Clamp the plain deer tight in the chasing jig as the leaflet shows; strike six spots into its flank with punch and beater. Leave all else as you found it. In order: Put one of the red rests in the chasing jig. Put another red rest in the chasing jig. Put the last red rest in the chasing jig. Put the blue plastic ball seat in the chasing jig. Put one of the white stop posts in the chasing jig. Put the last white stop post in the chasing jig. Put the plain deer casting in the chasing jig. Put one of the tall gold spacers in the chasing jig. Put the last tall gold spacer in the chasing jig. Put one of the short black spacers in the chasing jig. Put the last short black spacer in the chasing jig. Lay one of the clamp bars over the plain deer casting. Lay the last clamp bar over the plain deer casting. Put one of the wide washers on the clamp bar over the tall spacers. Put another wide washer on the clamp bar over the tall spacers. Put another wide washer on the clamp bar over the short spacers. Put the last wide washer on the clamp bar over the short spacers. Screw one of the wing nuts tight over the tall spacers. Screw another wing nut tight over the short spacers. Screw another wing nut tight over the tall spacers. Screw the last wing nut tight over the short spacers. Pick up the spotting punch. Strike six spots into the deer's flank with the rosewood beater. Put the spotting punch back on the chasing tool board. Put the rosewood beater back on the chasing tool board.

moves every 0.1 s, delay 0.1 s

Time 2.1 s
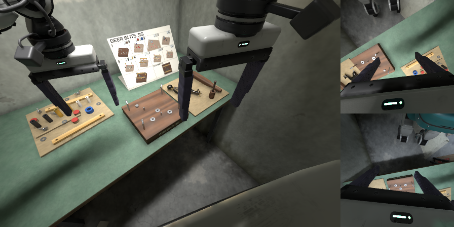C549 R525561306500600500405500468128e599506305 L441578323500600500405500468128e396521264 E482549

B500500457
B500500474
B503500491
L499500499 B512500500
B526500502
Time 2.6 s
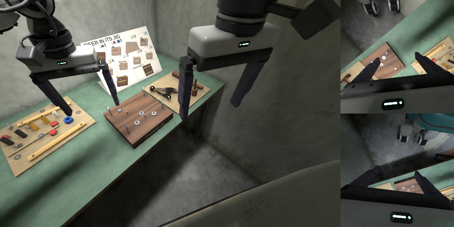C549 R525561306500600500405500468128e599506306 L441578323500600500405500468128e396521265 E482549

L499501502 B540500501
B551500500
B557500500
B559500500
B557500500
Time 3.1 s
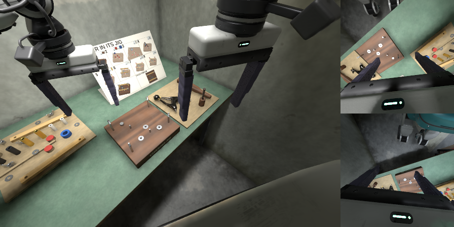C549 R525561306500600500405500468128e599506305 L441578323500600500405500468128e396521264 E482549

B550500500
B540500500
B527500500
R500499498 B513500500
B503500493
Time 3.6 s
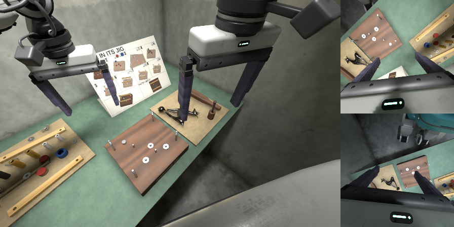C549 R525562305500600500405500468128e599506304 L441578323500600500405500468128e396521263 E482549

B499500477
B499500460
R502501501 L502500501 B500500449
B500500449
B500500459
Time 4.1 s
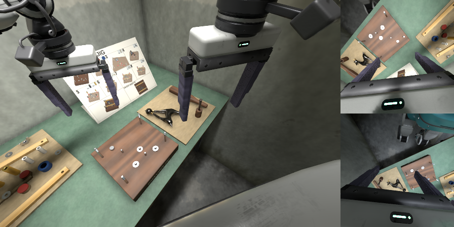C549 R525562306500600500405500468128e599506305 L441578323500600500405500468128e396521264 E482549

L499500500 B500500477
hold
R498500500 L498500500
L499500499
hold
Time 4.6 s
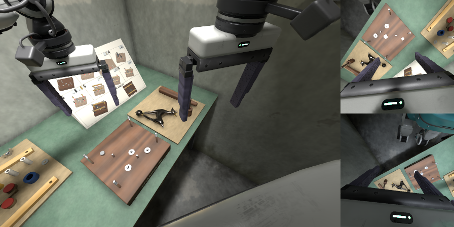C549 R525562306500600500405500468128e599506305 L441578323500600500405500468128e396521264 E482549

hold
hold
hold
E510502
E535509
E569517
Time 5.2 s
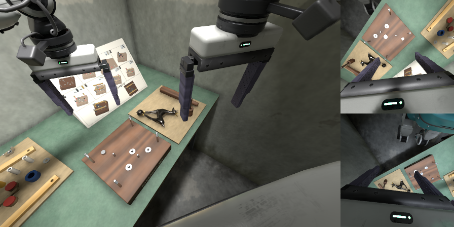C550 R528561305500600500404500472128e602506301 L445578325500600500404500472128e397521269 E484549

E600525
E618529
E620529
E604525
E572517
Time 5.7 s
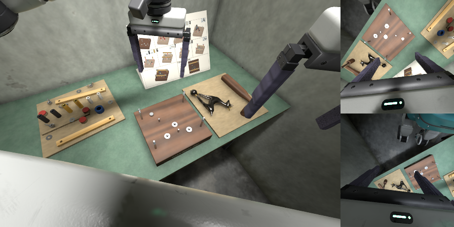C558 R564559280500600500404500529128e624503236 L506575343500600500404500529128e435518321 E517557

hold
hold
hold
hold
hold
hold
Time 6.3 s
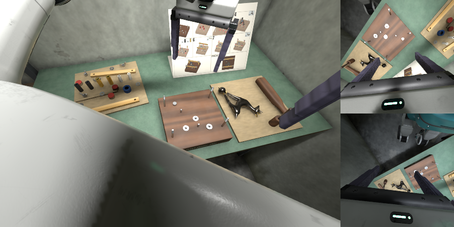C559 R570558271500600500409500542128e623503220 L521575341500600500409500542128e447518330 E525559

L498501500500500500460
L489504501500497500460
L476508502500494500460
L461514504500491500500
L449518505500488500460
L443520506500486500460
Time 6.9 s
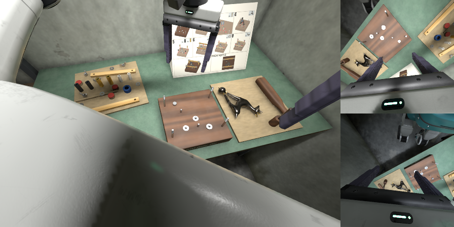C559 R570558271500600500409500542128e623503220 L508579342500600501405500532088e431521329 E525559

L442521505499486500460
L442521505499486500474
L442522505499486501500
L443524506500487501500e454510476
L444526505500487501500e457508473
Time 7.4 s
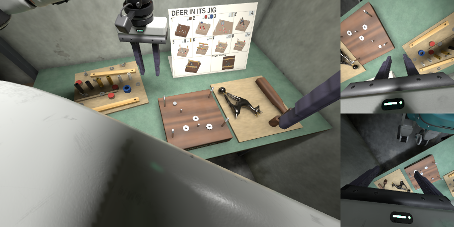C559 R570558271500600500409500542128e623503220 L476591345500600500400500506044e402529319 E525559

L444527505500486500500
L445527505500486500500
L445528506500486501500
L446528505500487501500
L451527505500487501500
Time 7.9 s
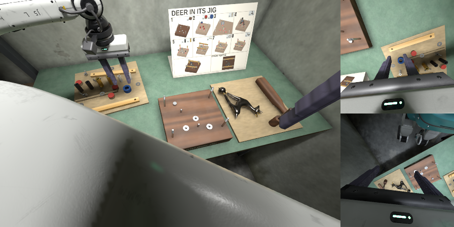C559 R570558271500600500409500542128e623503220 L446606348500600500402500480044e384534302 E525559

L458525504500489500500
L474523503500493500500
L489520501
L498512501
hold
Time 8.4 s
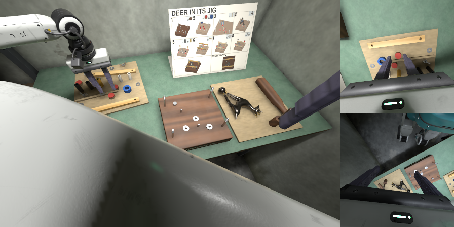C559 R570558271500600500409500542128e623503220 L430619349500600500406500467044e379535296 E525559

L500500500
hold
L500498500
L500492500
L500487501
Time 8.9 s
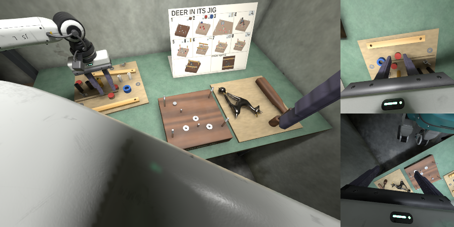C559 R570558271500600500409500542128e623503220 L430618349500600500406500467044e379535296 E525559

L499492503500496500500
L497502504500493500500
L498511503500495500500
L499515501
L500511500
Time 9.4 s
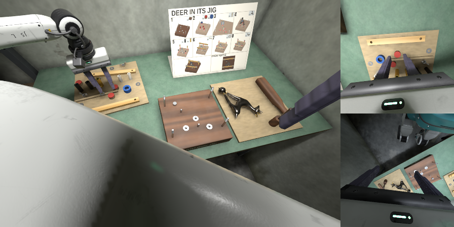C559 R570558271500600500409500542128e623503220 L430619351500600500408500461044e380535297 E525559

hold
hold
hold
L500506501
L500513502
L499518502
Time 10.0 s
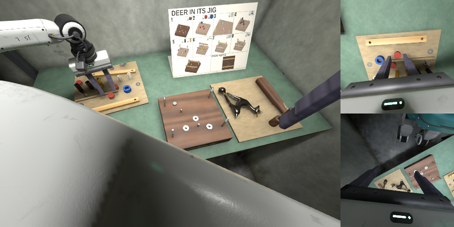C559 R570558271500600500409500542128e623503220 L430622351500600500408500461044e380536298 E525559

L499519501
L500517500
L500514500
L500508500
hold
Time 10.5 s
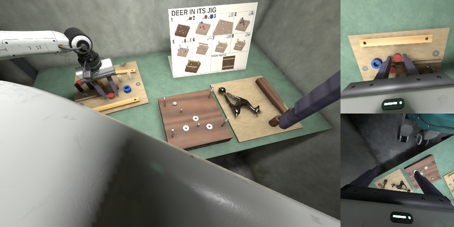C559 R570558271500600500409500542128e623503220 L429631351500600500408500461044e382537299 E525559

hold
L500500500500500500460
L500500500500500500460
L500500500500500500460
hold
L500500500500500500466
hold
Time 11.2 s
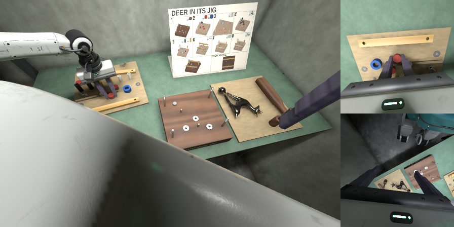C559 R570558271500600500409500542128e623503220 L429631351500600500408500461029e382537299 E525559

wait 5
L502488499
L507476497
L522470491
L539470485e508495512
L550473481e514494520
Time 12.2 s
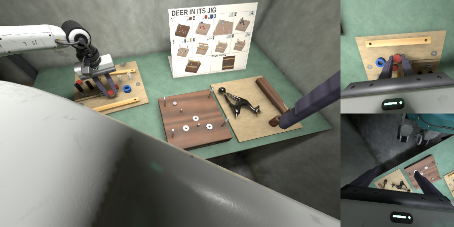C559 R570558271500600500409500542128e623503220 L436621349500600501408501460029e382536301 E525559

L554476478
L555477477499500500500
L555477478
L555477478
L555478477e540491529
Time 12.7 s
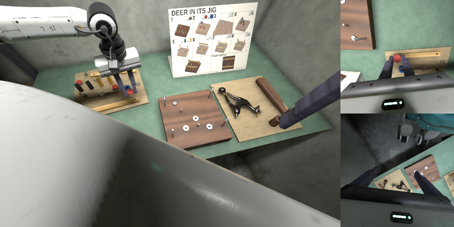C559 R570558271500600500409500542128e623503220 L466608337499600500408500461029e397533315 E525559

L556482477e545489528
L557487477
L558495477
L559502477
L558510476
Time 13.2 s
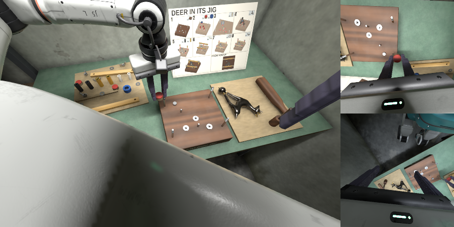C559 R570558271500600500409500542128e623503220 L497601325499600500408499460029e426530329 E525559

L558514477
L557517478e561505503
L556519478e560507498
L553518479
L546518481
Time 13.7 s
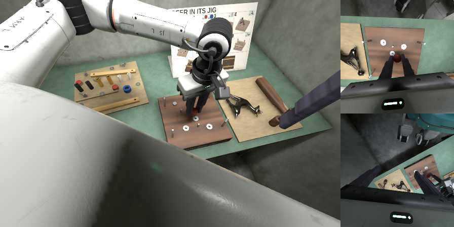C559 R570558271500600500409500542128e623503220 L528609312499600500408499460029e459534330 E525559

L530519489
L514519496
L504513500
hold
hold
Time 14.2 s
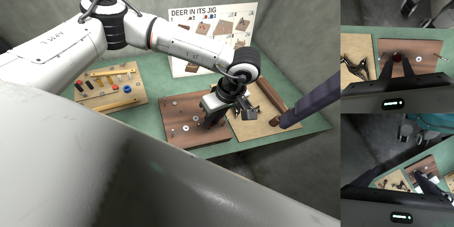C559 R570558271500600500409500542128e623503220 L539618308500600500408500461029e468539328 E525559

L499500500
hold
L500501500
L501502499
L501505499
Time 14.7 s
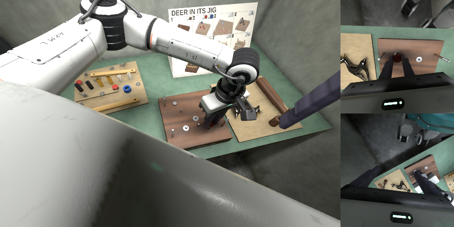C559 R570558271500600500409500542128e623503220 L539618307500600500408500461029e468539328 E525559

L500507500
L500507500
L500507501
hold
hold
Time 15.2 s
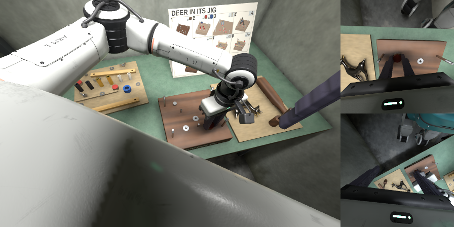C559 R570558271500600500409500542128e623503220 L539621307500600500408500461029e468540327 E525559

L499502501
hold
L500500500
hold
hold
hold
L500500500500500500510
L500500500500500500508
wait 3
L499491501
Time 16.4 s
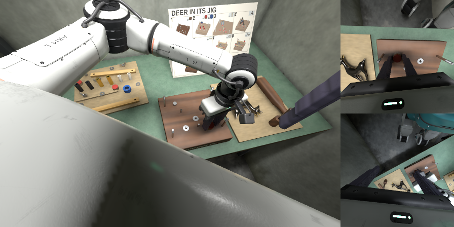C559 R570558271500600500409500542128e623503220 L539621307500600500408500461037e468540327 E525559

L496481502500499500507
L483476508500498500500
L466478514500496500500
L453480520500494500500
L447481522500494500500
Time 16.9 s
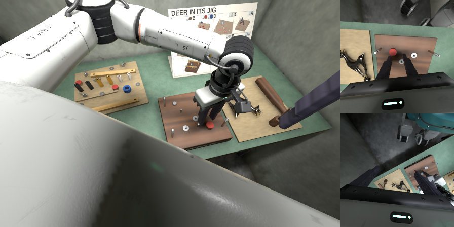C559 R570558271500600500409500542128e623503220 L529611312500600500410500456044e453534331 E525559

L445481523500494501500
L444483523499494501500
L443488524499493501500
L441493525500493501500
L441497525500493501500e444498481
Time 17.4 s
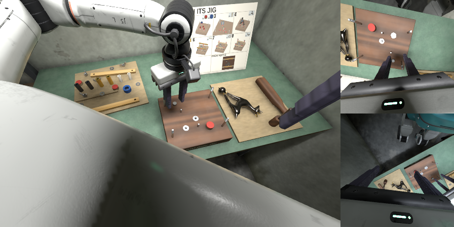C559 R570558271500600500409500542128e623503220 L499602324501600500416500446044e420531327 E525559

L442501524500493501500e448498477
L442505524500494501500
L442508524500494501500
L442509525500493501500
L442509524500493501500
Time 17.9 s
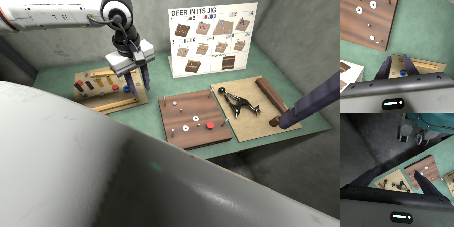C559 R570558271500600500409500542128e623503220 L467604337501600500423500436044e393532312 E525559

L443509524500493501500
L443509525500493501500
L442509525501494500500
L442509524501494500500
L443509524500493501500
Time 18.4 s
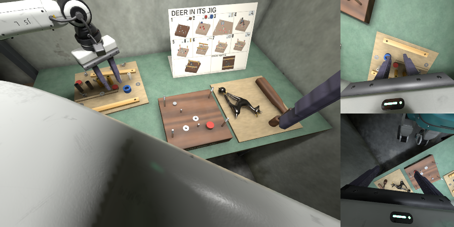C559 R570558271500600500409500542128e623503220 L435609351501600500432500427044e380534297 E525559

L443509525500493501500
L443510525501493501500
L442509524501493501500
L443509524501494501500
L444509524501494500500
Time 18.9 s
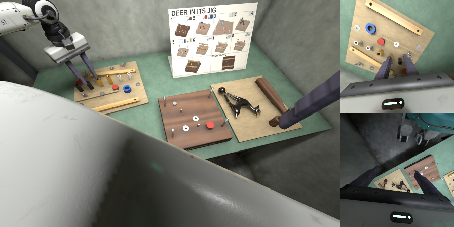C559 R570558271500600500409500542128e623503220 L403614364500600500442500418044e378535294 E525559

L453513521500494501500
L466517516500495501500
L481521509e506501510
L492522504
L499514502
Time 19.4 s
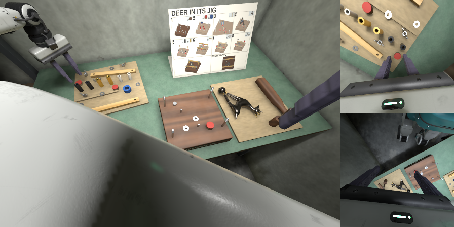C559 R570559271500600500409500542128e623503220 L383623372500600499449500414044e382537300 E525559

L500506500
hold
hold
L500506501
L499512502
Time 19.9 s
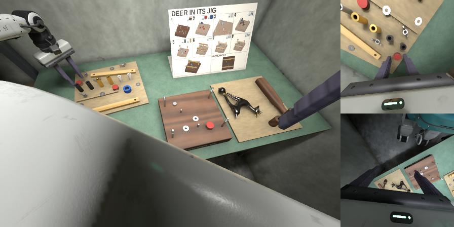C559 R570559271500600500409500542128e623503220 L383626372500600500449500414044e382537300 E525559

L499514501
L500512500
L500507500
hold
hold
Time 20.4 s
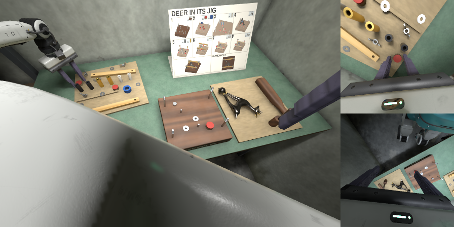C559 R570559271500600500409500542128e623503220 L383632372500600500449500414044e383538302 E525559

L500500500500500500460
L500500500500500500460
L500500500500500500460
hold
L500500500500500500471
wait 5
L500487500
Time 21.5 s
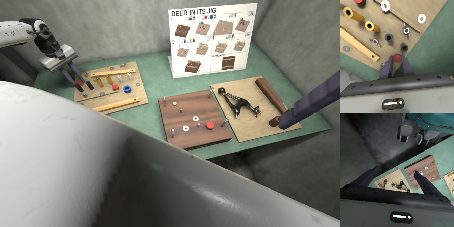C559 R570559271500600500409500542128e623503220 L383632372500600500449500414029e383538302 E525559

L502474499
L510464496
L521463492
L537472485
L551484479
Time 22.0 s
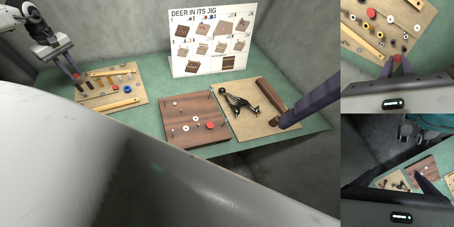C559 R570559271500600500409500542128e623503220 L392616369500600500449500414029e379535296 E525559

L559490477
L560491477
L560491476499499499500
L561492476
L561492476
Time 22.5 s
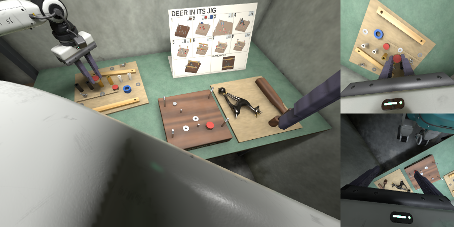C559 R570559271500600500409500542128e623503220 L425610356499600500450500414029e380535297 E525559

Re499500500 L560491476e514496519
L560491477
L560490478
L560491476
L559491476500499499500
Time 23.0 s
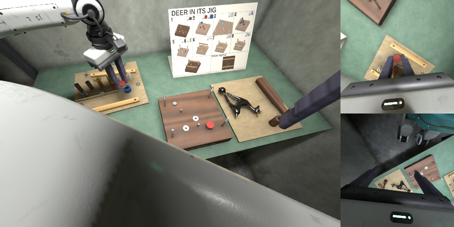C559 R570558271500600500409500542128e623503220 L457605344499600500450500414029e391533310 E525559

L559491477e537492529
L560492477
L560493477
L560496477
L560501477
